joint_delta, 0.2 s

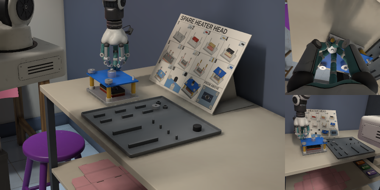R joints -25 53 83 0 44 157, 621 262 92, 0 0 -100, -67 -74 0, 20, tips 0 -18 147, 15 -9 146, 12 13 146, -7 16 146, -18 -3 146. Torso joints 780. Base. Camera -484 -1125 645, 63 69 -36, 74 -67 1

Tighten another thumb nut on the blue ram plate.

R499499499500503471499t500499500i501500500m500501500r500501500l499501500 B500500500
